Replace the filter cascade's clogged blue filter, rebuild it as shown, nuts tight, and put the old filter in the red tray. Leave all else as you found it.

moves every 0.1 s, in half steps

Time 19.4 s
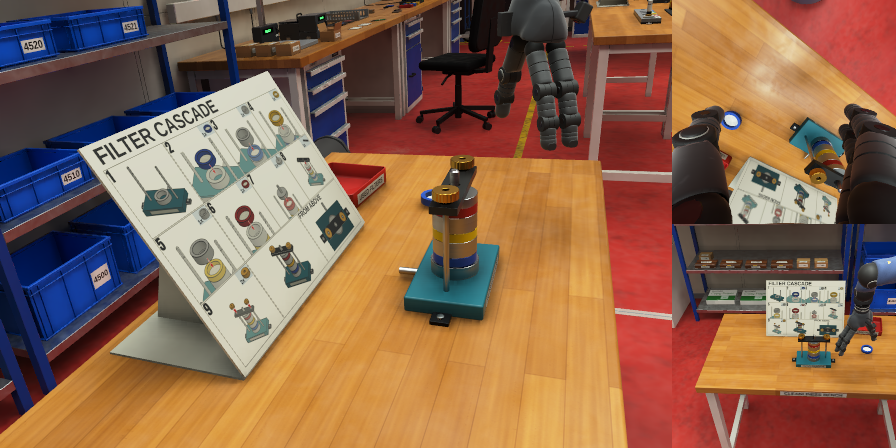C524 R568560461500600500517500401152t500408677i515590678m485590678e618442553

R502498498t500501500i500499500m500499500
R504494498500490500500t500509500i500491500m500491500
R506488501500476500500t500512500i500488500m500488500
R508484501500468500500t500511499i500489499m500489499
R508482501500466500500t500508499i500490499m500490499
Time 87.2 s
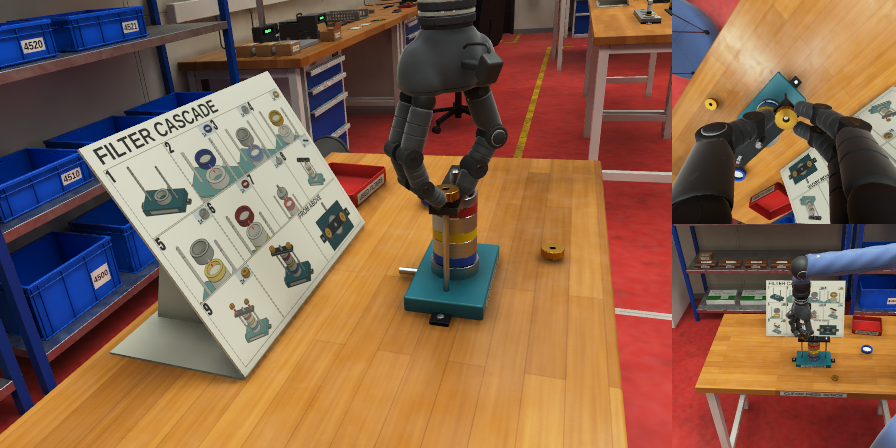C524 R529563410500600500407500464024t500476677i515522678m485523678e573461507

R502496500500422500500t500507498i500496499m500497499
R502496500500404500500t500511497i500494498m500495498e507478495
R502496500500400500500m500494498
R500496498500400500500t500511497i500493498m500493498
R498496498500400500500e507478491
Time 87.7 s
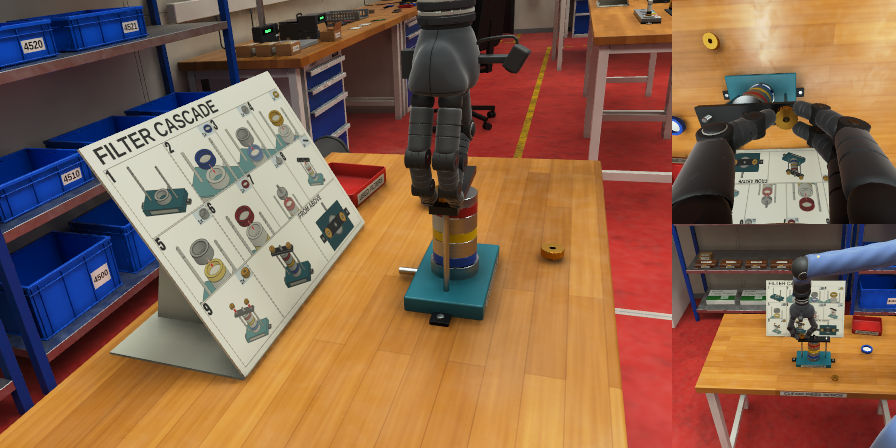C524 R529563410500600500464500407021t500478677i515521678m485523678e575456506

R498496498500402500500
R500496498500400500500i500494498e507474487
R498496496500400500500
R498496496500400500500e510472485
R500496496500400500500
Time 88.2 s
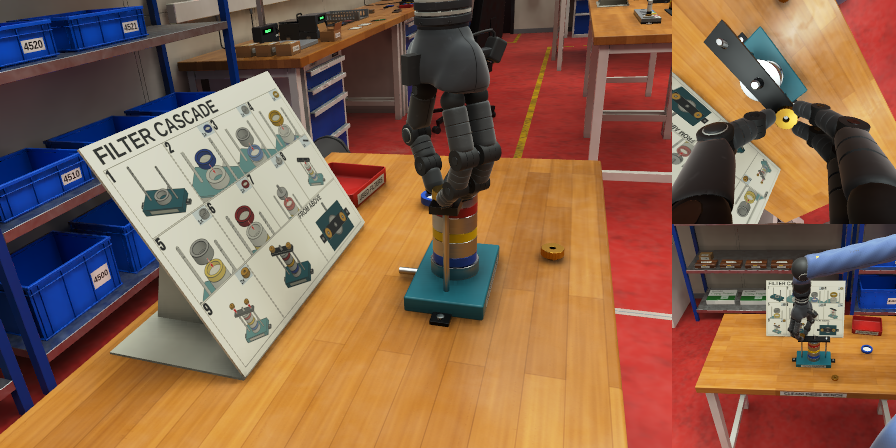C524 R528563411500600501553500415021t500478677i515521678m485522678e578448503

R501496494498400500500
R501496494498400500500e512472483
R503496494500398500500
R503496492500396500500
R503496492500396500500e512472479
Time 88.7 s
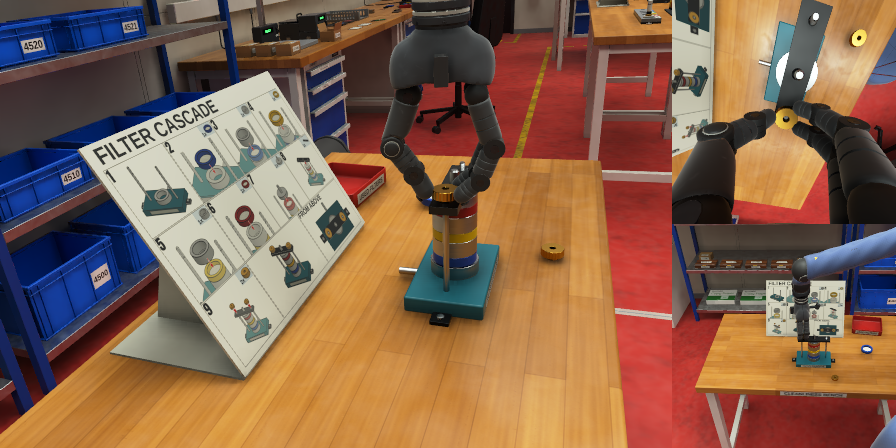C524 R528563410500600501599500484021t500478677i515521678m485522678e581439499

R505496492498396500500e514468477
R505494492498396500500e517466476
R507496495500396500500e517470476
R507494495500396502500
R507496495500396500500e519470472
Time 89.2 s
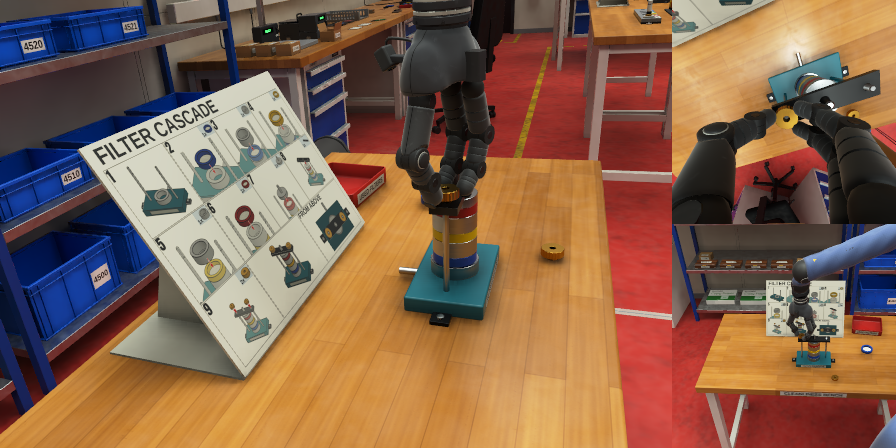C524 R528563409500600500562500579021t500479677i515521678m485523678e586429492

R506494497500394500500
R508494497500392500500
R506496497498392500500e522468466
R506494499498390500500
R506494499500392500500
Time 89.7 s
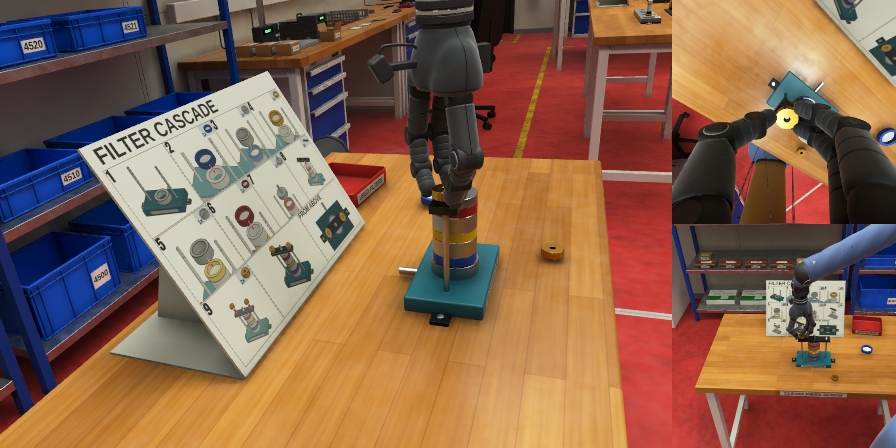C524 R529563409500600500467500594021t500479677i515522678m485523678e593419484

R506494499500398500500
R506494499500404500500e512488477
R504494500500406500500e501498492
R502494502500408500500e496504500
R502496500500436500500
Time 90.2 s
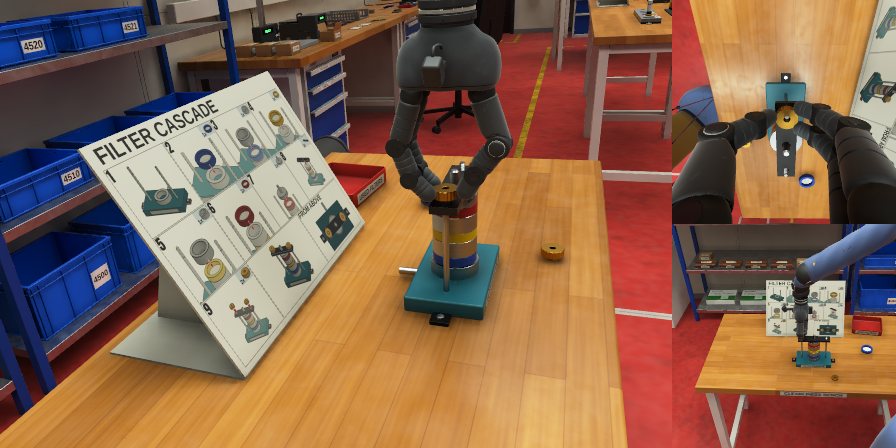C524 R530563409500600500405500532021t500479677i515522678m485523678e597415479

R502496498500474500500
hold
hold
R502494498500502500500t500506498i500495499m500495499e489514511
R502494498500512500500t500501500i500499500m500499500e482520518
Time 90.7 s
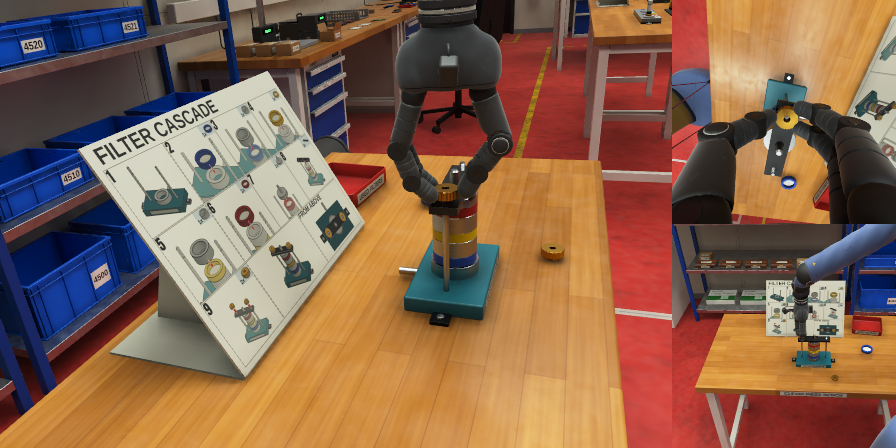C524 R530563409500600500402500521021t500479677i515522678m485524678e597415479

R500494498500550500500t500499500i500501500m500501500
R500494496500588500500t500498500i500503500m500502500
R502496498500608500500t500497500i500504500m500503500
R502496498502610500500t500494499i500505499m500505499
R500496498502606500500
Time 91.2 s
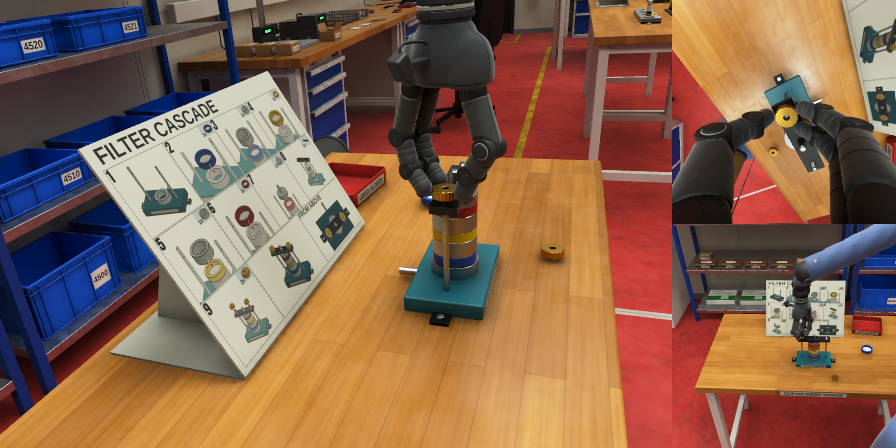C524 R529562409500600499436501577028t500476677i515525679m485527679e590423489

R500496496500604500500i500501500m500500499
R500498498500604500500t500499500m500498500e476540520
R500498498502604500500
R502498496502604500500
R500498498500604500500
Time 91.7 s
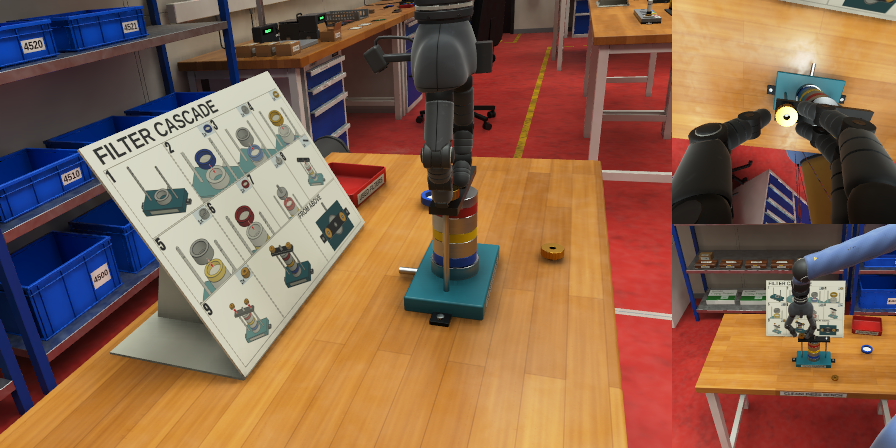C524 R529562409500600500528500596034t500471677i515527678m485527678e585433496

R500500500500604500500
R500498502502604500500e481538512
R502498500502602500500
R502496500502602500500
R504498500500600500500e485538510
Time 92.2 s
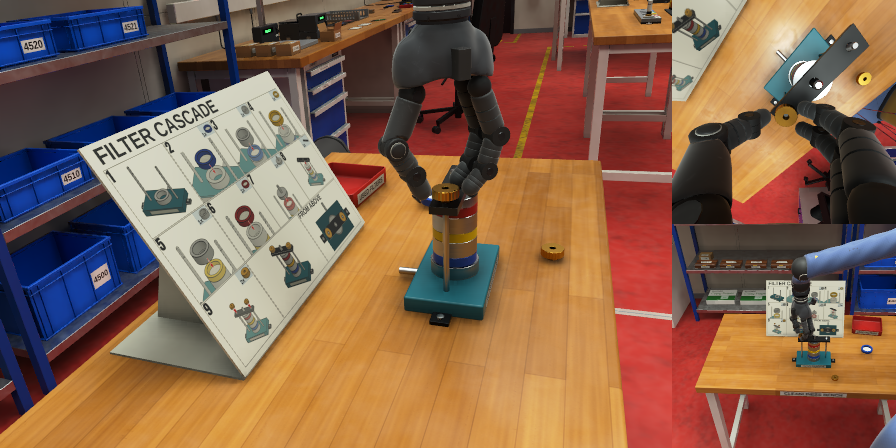C524 R528562410500600500595500532033t500471677i515527678m485527678e580443501

R504498500500598500500
R504498500500598500500
R502498500502600500500e485534505
R504500500502600500500
R504498498500600500500e489528505
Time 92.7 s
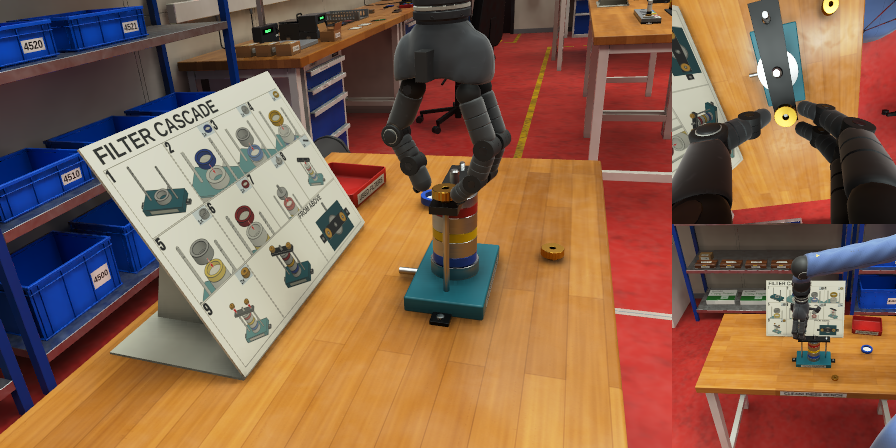C524 R528562410500600500577500436033t500471677i515527678m485527678e577451505

R504498500500600500500
R506496501500600500500
R506500499500600500500
R504502498500598500500e490530501
R504500496502600500500
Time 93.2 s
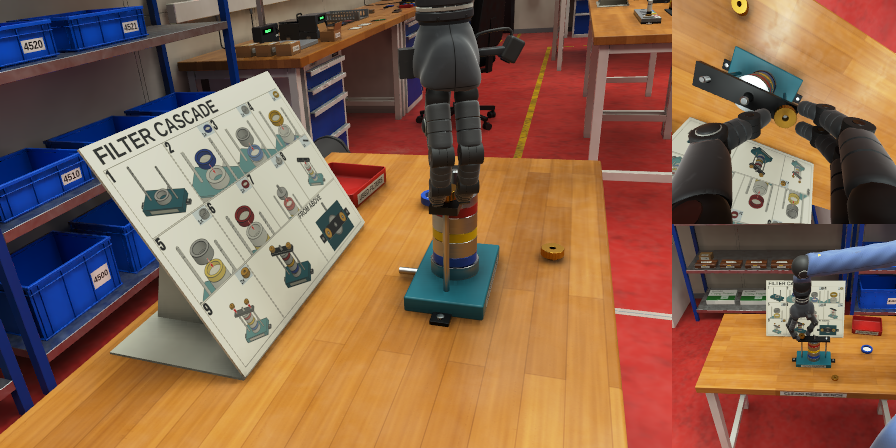C524 R529563410500600500494500400033t500471677i515527678m485527678e574458507

R504498496502596500500
R506498497500592500500e494518499
R504500498500588500500e498508500
R504500496500588500500
R504500496500588500500e500498496
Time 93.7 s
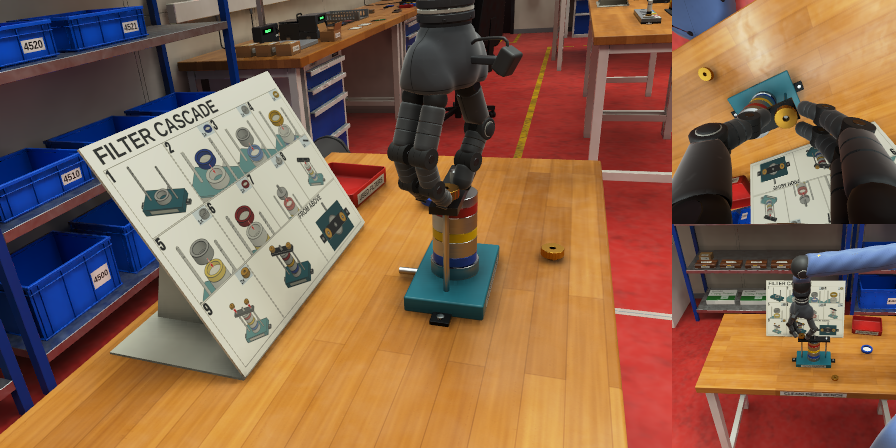C524 R529563410500600500420500440033t500471677i515527678m485527678e573463508

R502498498500570500500e503486494
R502494496500538500500
R504498498
hold
hold
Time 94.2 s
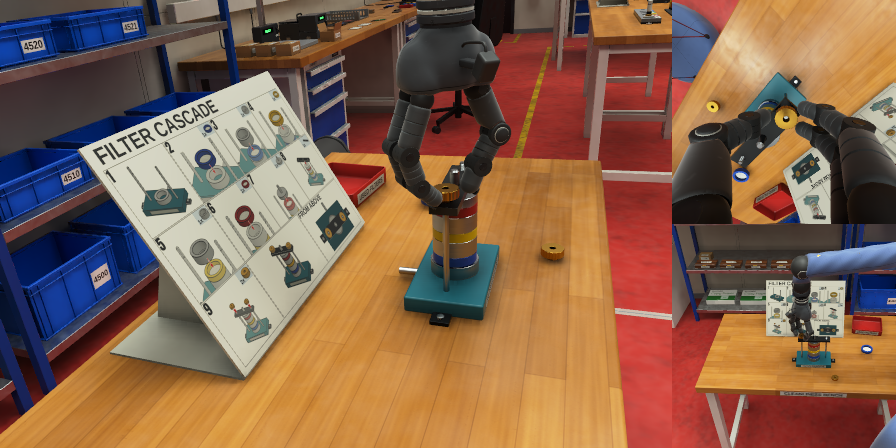C524 R529563410501600500405501469033t500471677i515527678m485527678e574461507

hold
R502498498500498502500t500503500i500496500m500497500e503490494
R502498498500496502500t500505500i500494500m500495500e505482492
R502494498500494500500t500505500
R502496498500488500500t500505500i500494500m500495500
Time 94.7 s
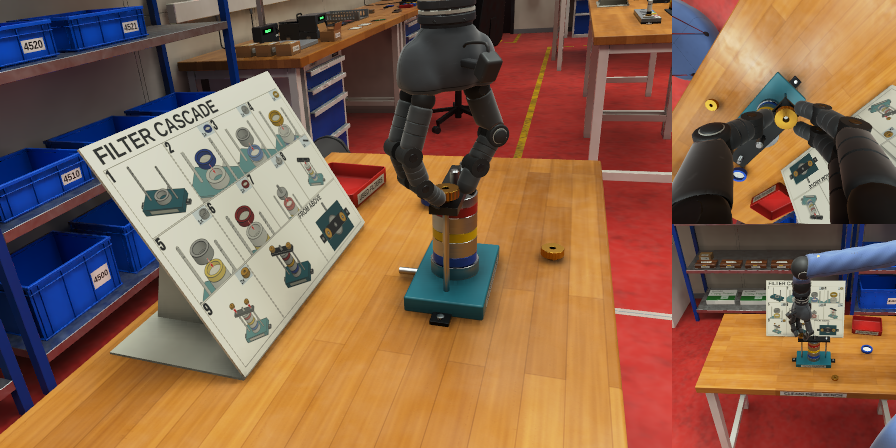C524 R529563410500600500406500467026t500475677i515523678m485524678e575457507

R502498500500456500500t500505500i500499500m500501500
R502498500500422500500t500503499i500498499m500498499e505484492
R502496500500404500500t500506497i500495497m500495498
R500496500500400500500t500509496i500491496m500492497
R500496500500400500500m500493498e509472489
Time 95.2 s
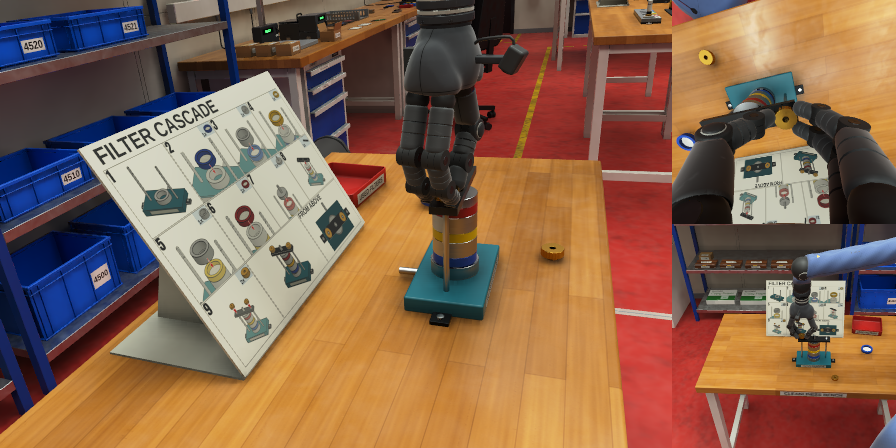C524 R529563410500600500448500415021t500477676i515520677m485522677e576453505

R500494500500402500500i500493498
R500494498500402500500t500509497
R498496498500400500500e510474485
R498496498500400502500
R500494496500400502500e512470483
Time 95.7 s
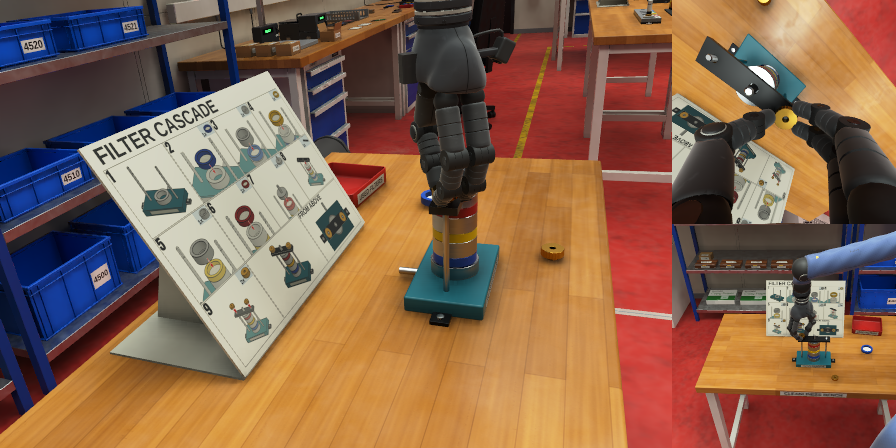C524 R529563410500600500528500404021t500477676i515520678m485522677e579444502

R498494496500400500500
R498496496500398500500e512470477
R501494494500398500500
R501494494500396500500e515468475
R501494494498394500500
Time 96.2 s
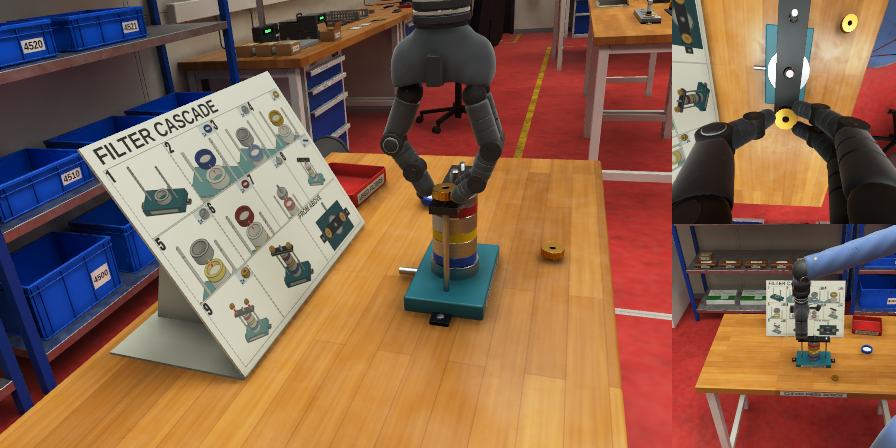C524 R528563410500600501597500476021t500478676i515520678m485522678e583435497

R503494492498396500500e517468474
R503494492500396502500e519466470
R505494492500396502500e519468470
R505494492498396500500e519470470
R505494492498394500500
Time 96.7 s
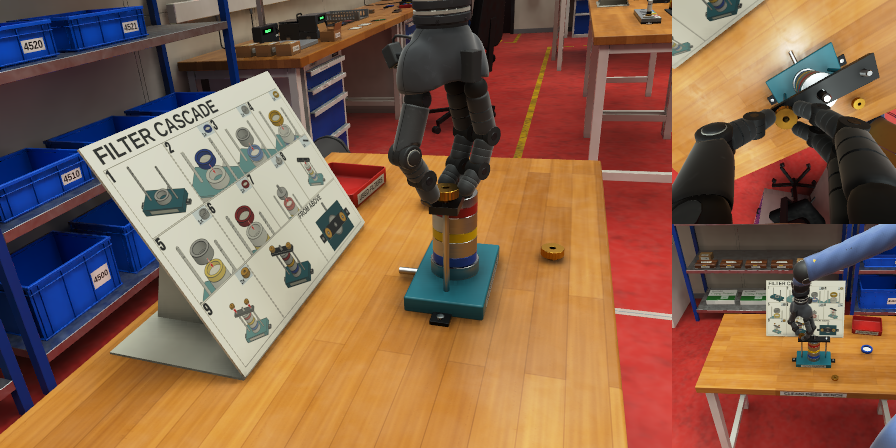C524 R528563410500600500581500559021t500478676i515521678m485522678e589425489

R507494495500392500500
R507494495500390500500
R507494495500390500500e524470460
R508494497498394500500
R508494497498402500500e514484477
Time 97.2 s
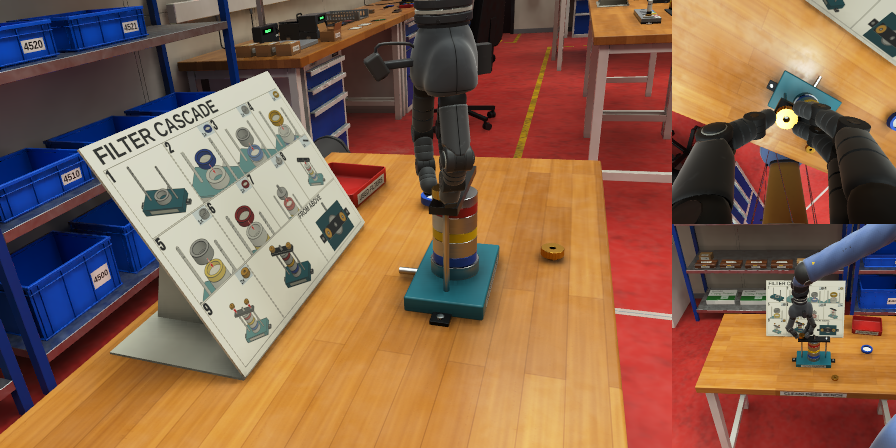C524 R529563409500600500484500599021t500478676i515521678m485523678e596416480

R506494499498404500500e503498490
R506494499500404500500e498504500
R506494499500404500500e496506502
R506494499500406500500e496506502
R504494500500406500500e496506502
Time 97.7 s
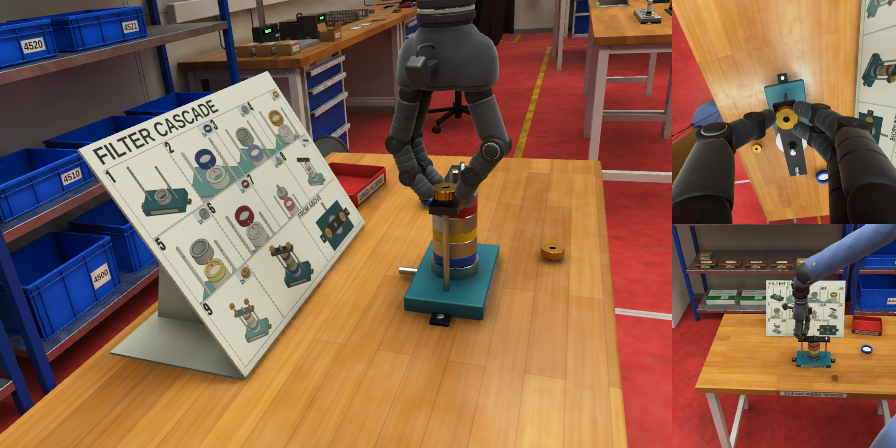C524 R529563409500600500413500549021t500478676i515521678m485523678e597415479

R504494500500434500500
R504494498500470500500
hold
hold
R502494498500504500500t500505498i500495498m500495498e485516510
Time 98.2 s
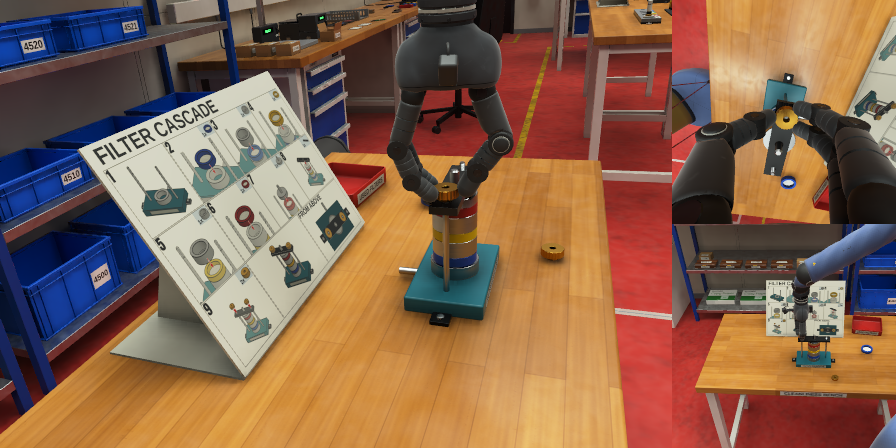C524 R530563409500600500402500521021t500478676i515521678m485523678e598414478

R502494498500514500500t500501500i500499500m500499500e480522520
R502494498500550500500t500499500i500501500m500501500
R502492496500588500500t500498500i500503500m500502500
R502494498500606500500t500496500i500504500m500503500
R500498498502610500500m500503500
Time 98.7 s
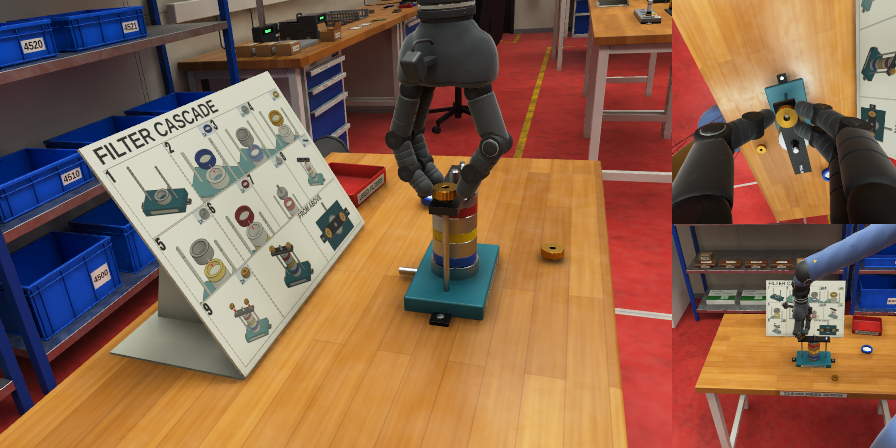C524 R529562409500600499429501570027t500476676i515524678m485526678e592421487

R500498498502606500500i500503500
R500496496500604500500t500498500m500500499
R500496498500604500500m500499500e476540522
R500498498500606500500
R502500498502604500500t500499500
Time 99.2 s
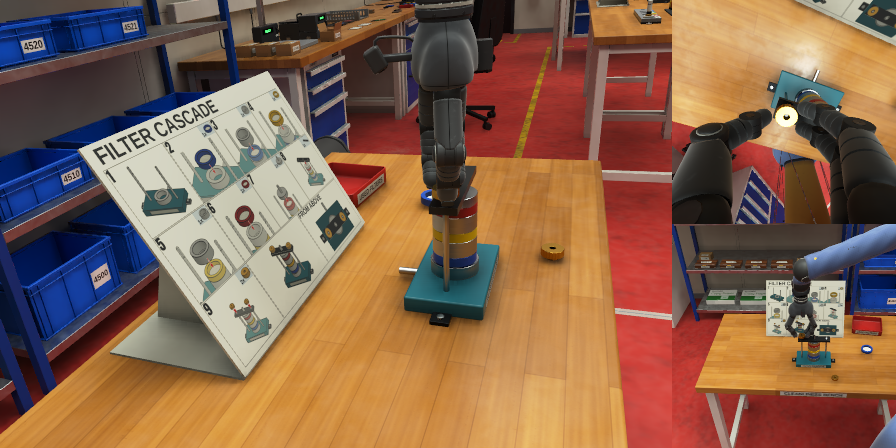C524 R529562409500600499509501600032t500472677i515527678m485527678e586431495

R500498498502604500500
R500498498500604500500e480538516
R500498500500604500500
R504498500502602500500
R502498502502600500500
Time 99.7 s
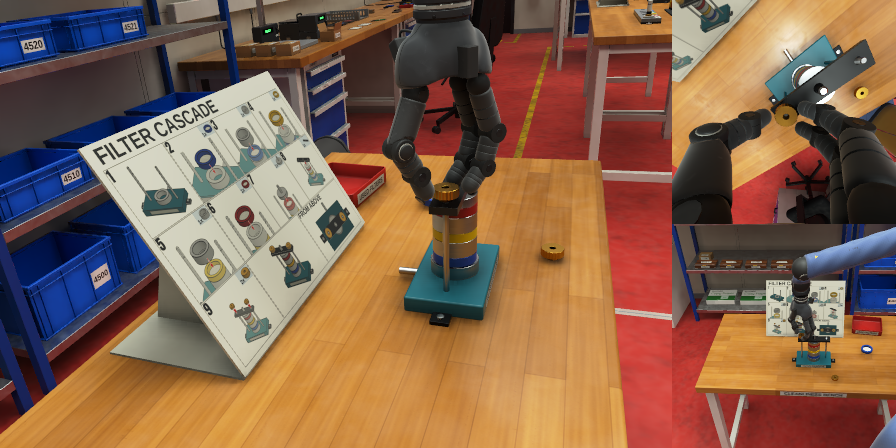C524 R528562409500600500588500548033t500472677i515527678m485527678e581441500

R502498500500600500500e485536510
R502498500500600500500
R504498500500600500500
R504498500502598500500e485534506
R504498500502600500500
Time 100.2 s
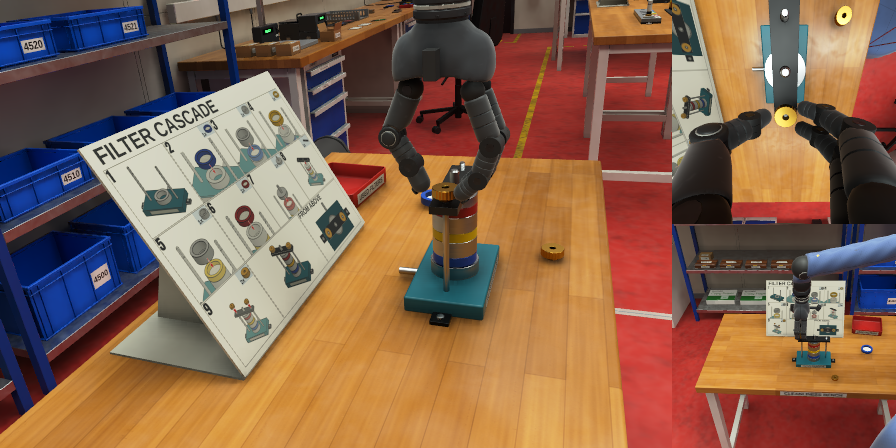C524 R528562410500600500587500450033t500472677i515527678m485527678e577449504

R504498498500600500500e489530505
R504500500500600500500
R506496501500598500500
R504498498500598500500
R504500498500600500500e490530501
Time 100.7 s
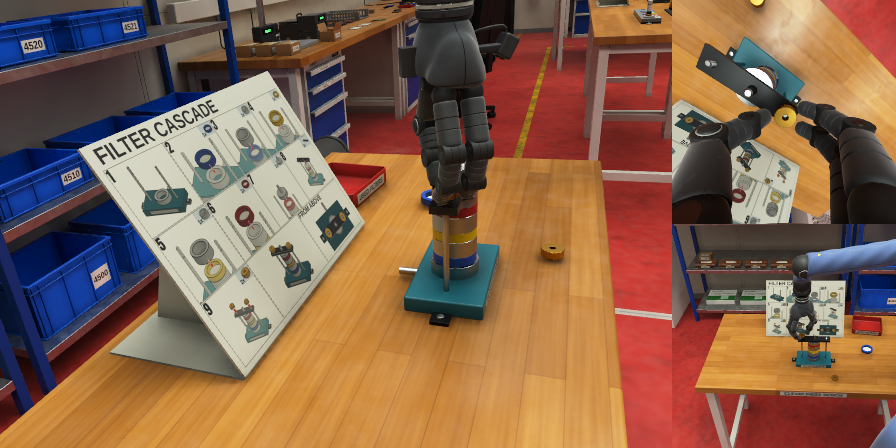C524 R529562410500600500512500401033t500472677i515527678m485527678e575457507

R504500496502600500500
R506500497500596500500
R506500497500592500500e494518499
R504500498500588500500e498504498
R504498496500588500500
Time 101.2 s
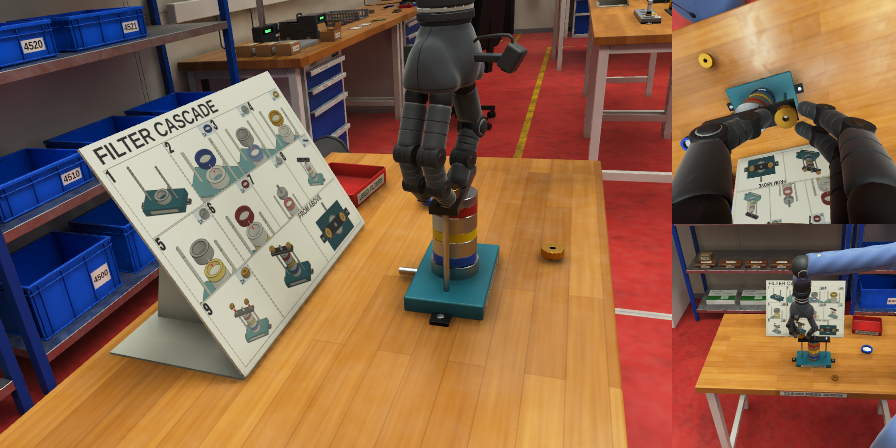C524 R529563410500600500431500428033t500472677i515527678m485527678e574461508

R504498496500588500500e499500494
R502500496500572500500e503486492
R502496496500536500500
hold
R502496500500500500500
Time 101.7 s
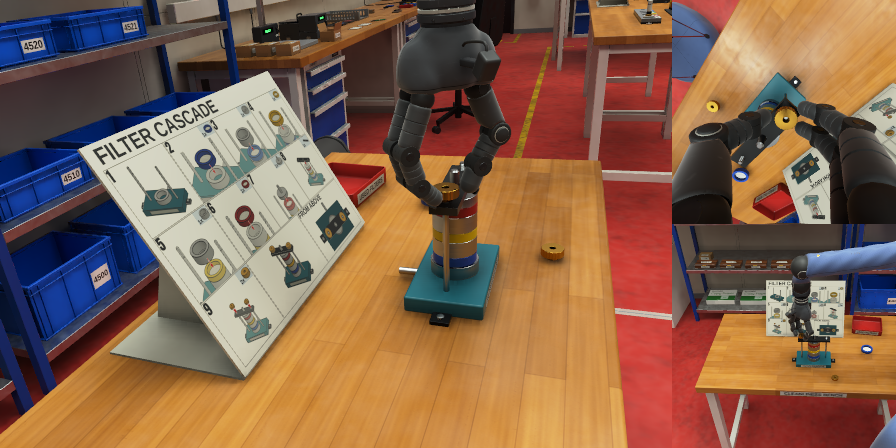C524 R529563410500600500405500469033t500472677i515527678m485527678e574460507

hold
Rt500505500i500495500m500494500
R502498498500498500500e503492494
R502498498500496500500t500505500i500495500m500494500e503488492
R502496498500494502500t500505500i500494500m500499500
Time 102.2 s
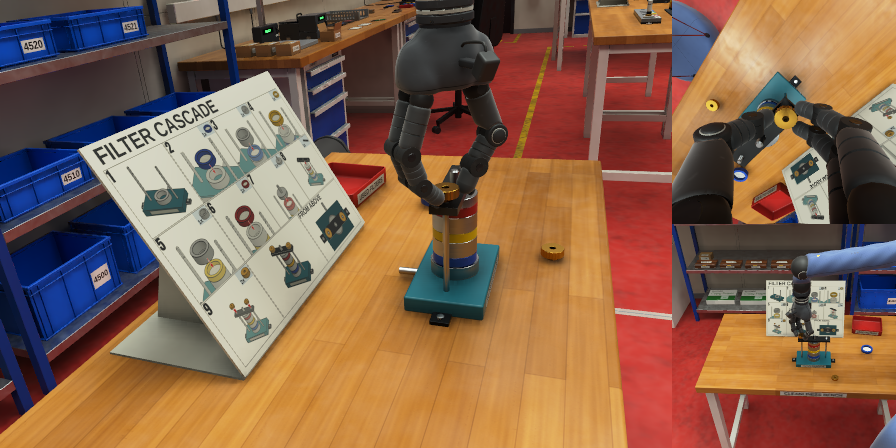C524 R529563410501600500405501467025t500476677i515523678m485522679e574458507

R504496498500476500500t500502499i500498499m500497499
R502496500500440500500t500505498i500497499m500494498
R502496500500412500500t500507497i500495498m500492497e507478491
R502496500500402500500
R502496498500402500500t500508497i500494498m500492497
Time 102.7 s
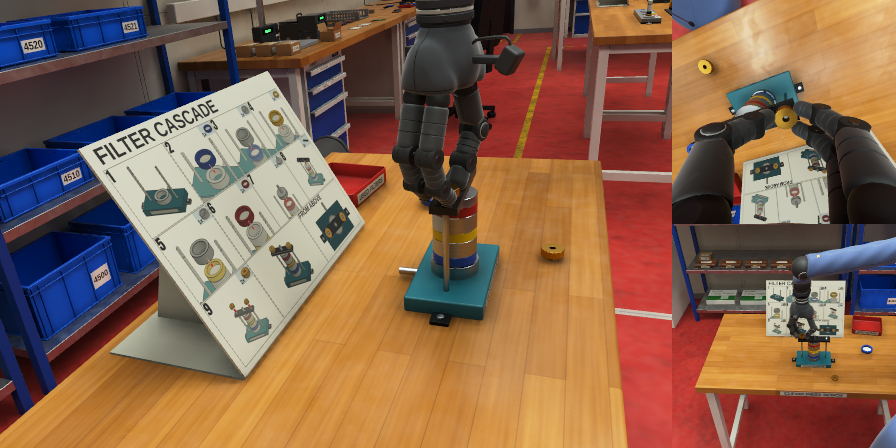C524 R529563410500600500439500421022t500477676i515521678m485522678e576453506

R500496498500400500500t500509497i500493498m500491497e507476487
R500494498500400500500i500494498
R500494498500400500500e510472485
R500496498500402500500m500492498
R500494498500400502500e512470485
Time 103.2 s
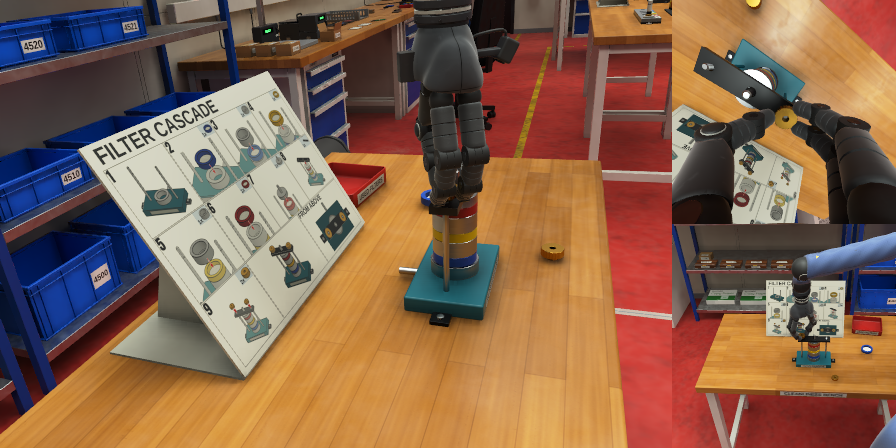C524 R529563410500600501526500403021t500477676i515521678m485521678e579445502

R500494496498400500500
R500494496500400500500e512470479
R500494496500398500500
R500494496500396500500e517466476
R500496496500396500500
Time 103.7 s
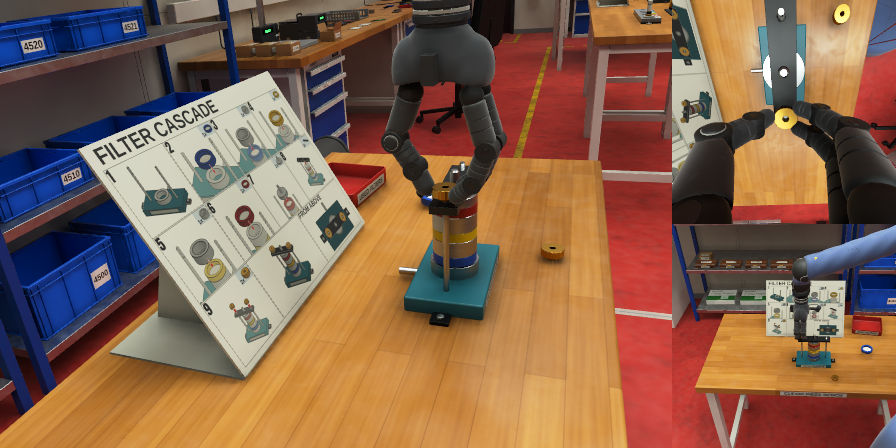C524 R528563410501600500594500465021t500477676i515521678m485521678e583436497

R503494494500396502500
R503494494498394500500e517468476
R503494494498396500500
R505494494500396502500
R504494496500396502500e521468468
